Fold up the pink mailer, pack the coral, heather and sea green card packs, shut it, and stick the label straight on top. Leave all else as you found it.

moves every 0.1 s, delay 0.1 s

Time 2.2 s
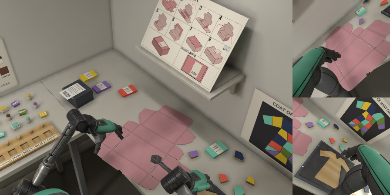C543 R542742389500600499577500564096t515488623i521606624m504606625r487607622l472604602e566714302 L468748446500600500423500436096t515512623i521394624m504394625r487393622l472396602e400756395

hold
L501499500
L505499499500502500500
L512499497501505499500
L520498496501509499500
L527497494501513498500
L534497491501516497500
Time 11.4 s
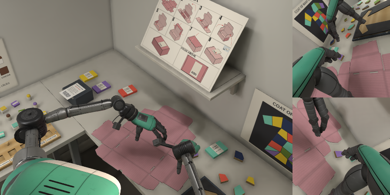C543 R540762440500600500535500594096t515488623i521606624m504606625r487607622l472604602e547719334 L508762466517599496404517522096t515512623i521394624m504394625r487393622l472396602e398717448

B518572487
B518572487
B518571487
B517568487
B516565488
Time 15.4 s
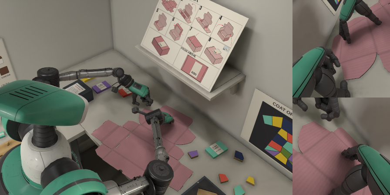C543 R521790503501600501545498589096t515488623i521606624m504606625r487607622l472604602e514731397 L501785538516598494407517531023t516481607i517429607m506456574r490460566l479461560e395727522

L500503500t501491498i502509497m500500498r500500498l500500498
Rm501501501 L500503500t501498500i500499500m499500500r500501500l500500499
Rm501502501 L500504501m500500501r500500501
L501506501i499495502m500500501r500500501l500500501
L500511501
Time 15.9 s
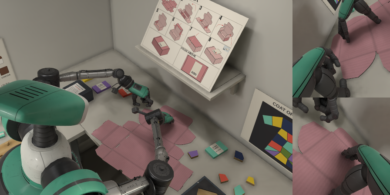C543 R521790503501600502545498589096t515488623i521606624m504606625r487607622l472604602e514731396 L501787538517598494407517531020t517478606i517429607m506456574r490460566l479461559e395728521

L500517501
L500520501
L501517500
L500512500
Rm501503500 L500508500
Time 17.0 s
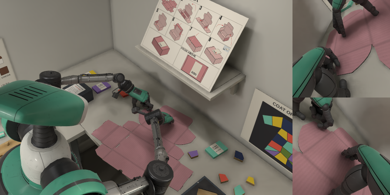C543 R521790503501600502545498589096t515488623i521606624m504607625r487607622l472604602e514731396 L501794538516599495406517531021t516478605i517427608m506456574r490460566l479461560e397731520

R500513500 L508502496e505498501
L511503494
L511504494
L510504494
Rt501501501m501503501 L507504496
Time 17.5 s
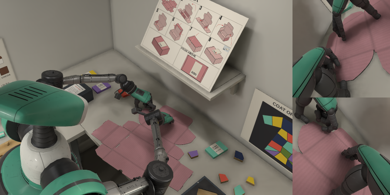C543 R521790504502600502545497589096t515487623i521606624m504606625r487607622l472604602e514731396 L505793535516599495406517531023t516480607i517427608m506456574r490460566l479461560e399731521

L506505496t501499500
Rt502502501
Lt502497499
L505505498
Rm502504501 Lt503496499
Rt502502501 Lt503495499
L505502497
Rt503502501m502504501 L505497497t504494499
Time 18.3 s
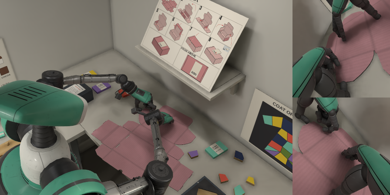C543 R521790504502600502545497589096t514487623i521606624m504606625r487607622l472604602e514731396 L505793535516599495406517531025t515482607i517427608m506456574r490460566l479461560e400731521

L505491497
Rt503503501 L506486497t504493498
L507485496t505492497
Rm502506500 L509486495
R501512499t502504501 L509488494t505491497
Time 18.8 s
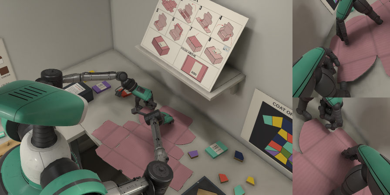C543 R521790504502600503545497589096t515487623i521606624m504605626r487607622l472604602e514731396 L506788535516599495407517531024t516481607i517427608m506456574r490460566l479461560e399729521

R501511500 L508491495
R500505500 L502495499
R500495499 L492496506499499500500
R497485493498498502500 L480496513500497500500
R491480480501494500500m500499500 L466495517500495500500t498503502
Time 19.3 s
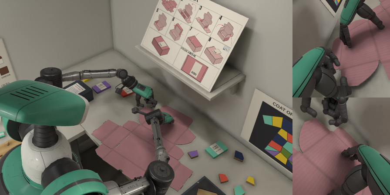C543 R521789503501600501545499589096t517490623i521606624m506611626r487607622l472604602e514731396 L505784535516598494406517530016t520473604i517427608m506456574r490460566l479461560e398728522

R483482465505490499500t499498500m499496500 L456495514500493500500t497505502
R478489452507488499500m498496500e524501445 L448497509500492500500t497505502
R475493447507487499500t498498500e520501440 L444499506500491500500
R474495445507486499500e515501438 L441501505500490500500
R473496445507485499500e509501438 L444501505500491500500t499501500
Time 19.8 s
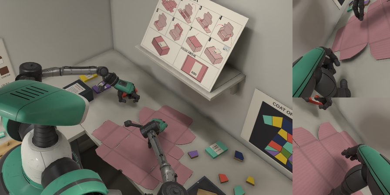C543 R510782481502599512525488596096t515488623i521606624m504607626r487607622l472604602e525731369 L478783542518598497403518516021t517478607i517427608m506456574r490460566l479461560e372717519

R474496444507485499500 L453501503500493501500
R474496444507485499500 L468501502500495501500
R474497444507485500500 L484501501
R474497445507485499500
R475496447507486499500
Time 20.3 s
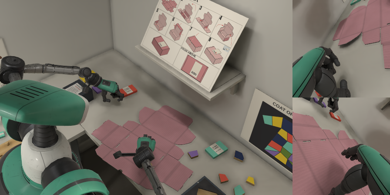C543 R498780456499597524503476597096t515488623i521606624m504607626r487607622l472604602e525730344 L464783543517598499402517508022t516479607i517427608m506456574r490460566l479461560e361709515

R478496455506488499500 L500500500500500500500
R487498474503493500500
R495500491
hold
hold
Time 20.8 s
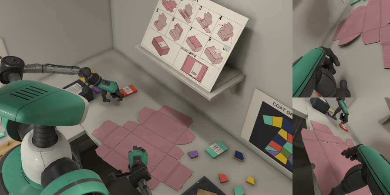C543 R491779442497595531490469594096t515488623i521606624m504607626r487607622l472604602e519726325 L464783543517598499402517508022t516479607i517427608m506456574r490460566l479461560e361708515

hold
Lt508495502i499494503m500500504
Lt533479502i500475508m499495525r500502510l500500502
Lt547460493i502447501m497457550r497481544l498496524
Lt541444478i506445490m495404531r493432551l489467544
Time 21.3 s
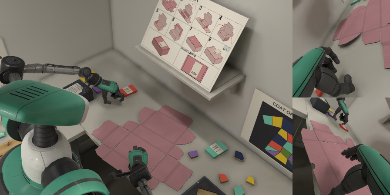C543 R491779442497595531490469595096t515488623i521606624m504607626r487607622l472604602e519726325 L464783543517598499402517508021t549460610i516399616m504448605r490461584l477462567e361709515

Lt513441468i510459482m499401499r493400519l485429530
Lt492455472i508484489m503437477l483423499
Lt484475483i505493494
L500500500t490491495i502497496m502493494r500490491
Lt506504501r500496496l501499500
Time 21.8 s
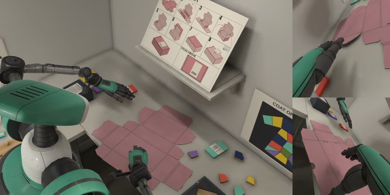C543 R491779442497595531490469595096t515488623i521606624m504607626r487607622l472604602e519726325 L464783543517598499402517508029t559397574i526358599m504349604r483362604l461380588e361709515

Lt526515497m500499499r499494495l499498498
Lt533521494
Lt533526490r500498498
Lt529531488
Lt525534486
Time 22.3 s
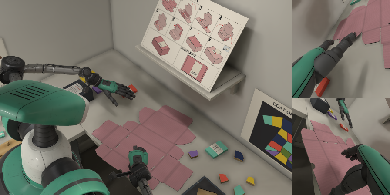C543 R491779442497595531490469595096t515488623i521606624m504607626r487607622l472604602e519726325 L464783543517598499402517508055t595421567i527357596m504347602r482355598l460377585e361709515

Lt521538484
Lt515541482
Lt508539482
Lt502536482
Lt499524487
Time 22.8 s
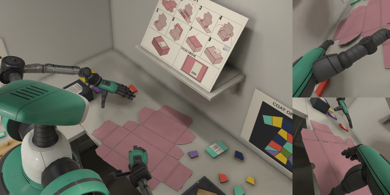C543 R491779442497595531490469595096t515488623i521606624m504607626r487607622l472604602e519726325 L464783543517598499402517508096t623481542i527357596m504347602r483355598l460377585e361709515

hold
hold
Rt502501501i500501499
Rt527518502i501506497m500506499r500502499
Rt554548492i503523488m500517496r499511496l498503498
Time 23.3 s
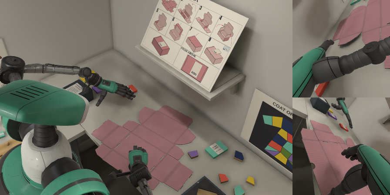C543 R491779442497595531490469595096t517490624i521606624m504607626r487607622l472604602e519726325 L464783543517598499402517508096t622499531i527357596m504347602r483355598l460377585e361709515

Rt556575472i504530481m500533488r497525488l495507495
Rt523587455i504526480m501536481r496528484l491514489
Rt490569460m501525483l491516486
Rt480539476m501512489r498510492l493511489
Rt485516490i501504495m500505494r499508492l497504495
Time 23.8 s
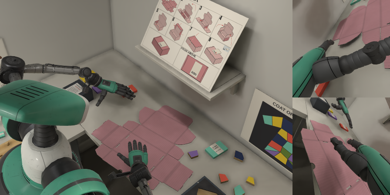C543 R491779442497595531490469595033t565598577i526640601m505651605r483639604l462620589e519726325 L464783543517598499402517508096t622499531i527357596m504347602r483355598l460377585e361709515

Rt491506498m500503497r499506493l499500499
R500509499 L501505499
R500530499i500501499l499503496e498510503 L503517498
R499548499t497501500 L505530497500500499500
R499552499 L506535497
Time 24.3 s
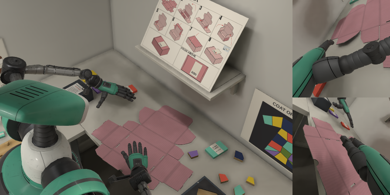C543 R491786442497595531490469595030t556604575i527643597m505654602r482645597l461618591e519727325 L464787542517598499402517508096t622499531i527357596m504347602r483355598l460377585e362710516

R499546499t500500499 L508533497500500499500
R500536500t501500500 L510528496500500499500
R500528500l499504495 L513520494500501498500
R500523500 L517512492500501498500
R500519499 L521504491500502498500
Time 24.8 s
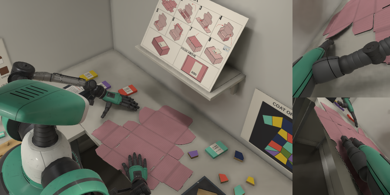C543 R490805442497595532489468594031t556604574i527645595m504656599r482646596l461621588e516738328 L470801540520598498402520509096t622499531i527357596m504347602r483355598l460377585e368718518

R501516499 L523501491500503497500
R501513499t501500500r500498503l500501498 L524500491499505496500m501501500
Ri501496505m501494507l500500499 L524499491499508494500i500500501e514511503
Ri501495506m501494508r501496505l500500499 L524497491498511492500i500501502
Rt499499502r501495506 L523496492498513491500i500501503m500499500
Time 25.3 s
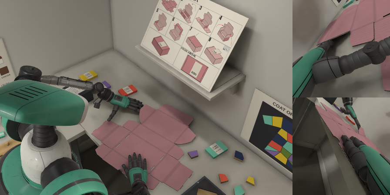C543 R490807442497593536489464593033t556605573i527647592m504658596r482648593l460623585e514741326 L482801534528596494406529519096t622499531i526358599m505347602r483355598l460377585e377725519

Rt500499502i501494507m500493508r501495507l499500499 L519495491497513490500i500499499
Ri501494507m500491510r500494507l499499498 L513491490497512490500i501497496m499499499
R500511498t500499502i501494508m500491510r500493508 L504484486498510494500i502495493
Rt501498502i501494508m500491510 L493474481501506500500i503495493m500499498
Rt502498502i500492509m500491510l500500498 L484468477504503507500i505495493
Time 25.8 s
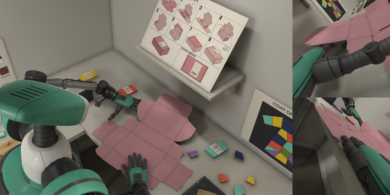C543 R490807443497593537489463592033t556604574i527647593m504657598r482647595l460622583e514741326 L488796529537591485415540533096t622499531i524360601m504347602r483355598l460377585e380730519

Rt501498502i500491510m500490511l500500502 L477467475506501513500i508495493m501500500
Rt500499502r501493508 L474470473506501517500i509495493
Ri501492509m501489511r501492508 L473476471506501519500i509495493
Rt500499501i501491509m501489512r501492508 L473482470504501520500i507495493
Ri501491509r501492509 L473488469501501520500i504495493
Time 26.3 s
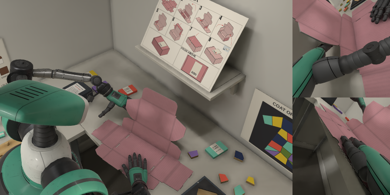C543 R490807443496593537489463592032t556604575i527645595m504656599r482646596l460623585e514741326 L474782516513599494408515537096t622499531i530356596m505346601r483355598l460377585e369715518

Ri501490510 L475493469496501519500i500495493
Rt499500500m501488513r501492509 L477498469492501518500i497495492
R501513497492500500500m501487513r501491509 L480503473490500517500i495496493
Rt500500501 L483507476489500515500i497497495
Rt501500500i501490510m501487513 L487509481490500513500i501498497
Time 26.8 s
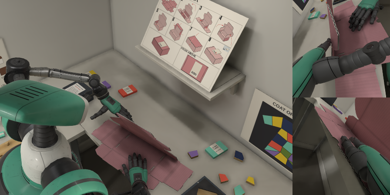C543 R490806443496593537489462592032t555603575i527645595m504655600r482646597l460622585e514741326 L461780502483597484408490537096t622499531i524350587m505346601r483355598l460377585e366712517

R500513496t500501500i501490510m501487513 L491509487492500509500i506501501
Ri501490511m501486514r501491509 L494507492495500506500i509505508m501502503
L497505496498500504500i503507510m502504505
Rt500500499 Li499511514m503506508
Rt501500500i501489511m501486514 Li497513515m504509510
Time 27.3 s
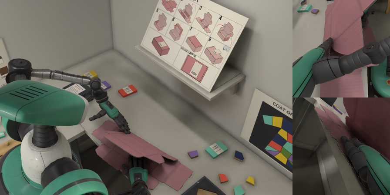C543 R490806443496593538489462592031t556604575i527644596m504654601r482645597l460622585e514741326 L457782496474593474408484536096t622499531i529351590m503345600r483355598l460377585e367714518

Rt500500499i501490510m501485514 Li496513515m505510510
Rt499500500 Li496514514m505505505
Rt499500500i501489510m501485514 Li496514513m506503502
Ri501489511r501492509 Li496512512m506501500
Rm501485515 Li497512511m506500498
